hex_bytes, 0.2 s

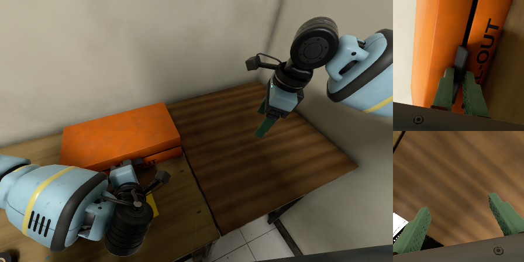R 174 336 334, -16 98 5, 30 0 95, 80. L -192 442 253, -35 45 82, 17 89 -41, 14. Base. Head -6 49. Camera 1305, 0 75 66, 100 0 0

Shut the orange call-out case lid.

80080080080080080044E800812808800800800E06800800800800800
